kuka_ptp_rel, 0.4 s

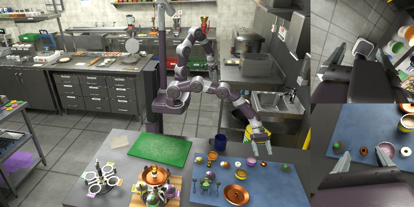R joints 5 70 17 49 -69 46 -61, 636 -386 81, 24 -69 -68, -95 -32 -1, 74. L joints 46 4 29 112 22 34 -44, 318 388 233, 18 -11 -98, 32 -93 16, 94. Torso joints 824. Base. Camera 275 -1512 1041, -23 84 -50, 97 23 -5

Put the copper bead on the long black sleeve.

R: PTP_REL {A1 0.78, A2 2.27, A3 -1.16, A4 -1.78, A5 0.29, A6 -0.23, A7 -1.21}
R: GRIP(43.0)
L: PTP_REL {A1 -0.07, A2 0.01, A3 -0.01, A4 -0.01, A5 -0.03, A6 0.00, A7 0.09}
